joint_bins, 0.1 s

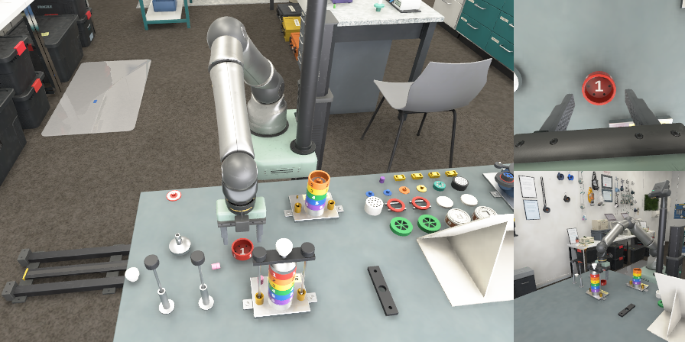R joints -56 40 31 86 -23 60 3, 171 566 63, 0 0 -100, -100 0 0, 72. Torso joints 437. Camera 188 1133 789, -7 -74 -66, -100 10 0

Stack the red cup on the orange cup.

128 130 127 130 127 123 129 167 128
